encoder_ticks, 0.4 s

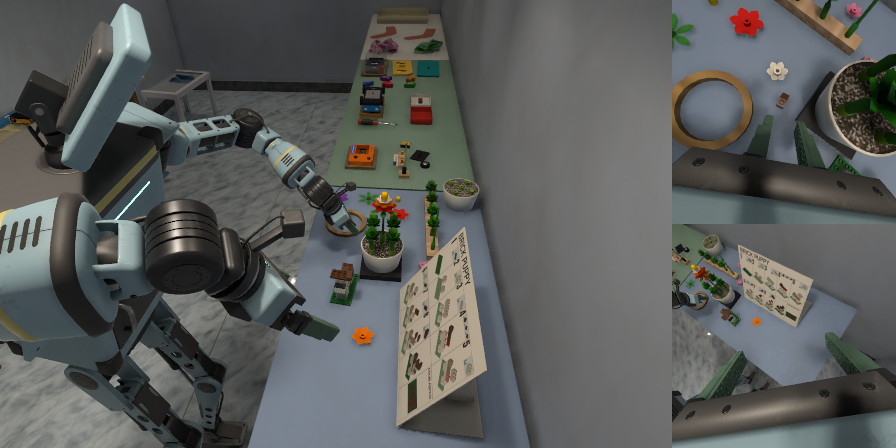R joints -15 142 34 89 -31 55 -24, 530 -245 1317, 40 41 -82, 71 -70 0, 110. L joints 75 65 -91 96 -139 54 77, 514 457 867, 48 23 -85, 43 -91 0, 31. Torso joints 503. Base. Camera 645 -604 1753, -14 76 -63, 99 15 -3
1877,3661,2438,3062,1693,2673,1772,110,2898,2791,1015,3143,467,2665,2920,31,503,0,0,2048

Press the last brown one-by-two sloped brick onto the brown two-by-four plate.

1877,3661,2438,3062,1692,2673,1772,110,2890,2757,997,2984,547,2482,2696,31,503,0,0,2048
